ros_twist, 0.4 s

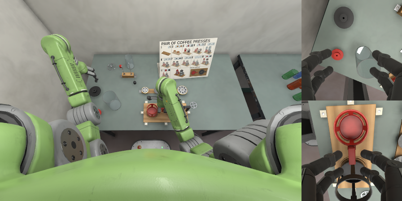R 366 -68 139, 0 0 -100, 100 -1 0, 32, tips 18 -24 146, 18 24 147, -18 24 147, -18 -24 146. L 482 378 259, 0 0 -100, 45 -89 0, 73, tips 18 44 147, 18 -44 147, -18 -44 146, -18 44 147. Base. Head 0 66. Camera 92 1 852, 41 0 -91, 0 -100 0

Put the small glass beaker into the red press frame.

right_twist: {linear: {x: -0.003, y: 0.001, z: 0.001}, angular: {x: 0.00, y: 0.00, z: 0.00}}
right_gripper: {position: 0.032}
right_thumb: {thumb_x: 0.000, thumb_y: 0.000, thumb_z: 0.000}
right_index: {index_x: 0.000, index_y: 0.000, index_z: 0.000}
right_middle: {middle_x: 0.000, middle_y: 0.000, middle_z: 0.000}
right_ring: {ring_x: 0.000, ring_y: 0.000, ring_z: 0.000}
left_twist: {linear: {x: -0.003, y: 0.001, z: 0.001}, angular: {x: 0.00, y: 0.00, z: 0.00}}
left_gripper: {position: 0.073}
left_thumb: {thumb_x: 0.000, thumb_y: 0.000, thumb_z: 0.000}
left_index: {index_x: 0.000, index_y: 0.000, index_z: 0.000}
left_middle: {middle_x: 0.000, middle_y: 0.000, middle_z: 0.000}
left_ring: {ring_x: 0.000, ring_y: 0.000, ring_z: 0.000}
cmd_vel: {linear: {x: 0.013, y: -0.005}, angular: {z: 0.000}}
head: {pan: 0.00, tilt: 0.00}
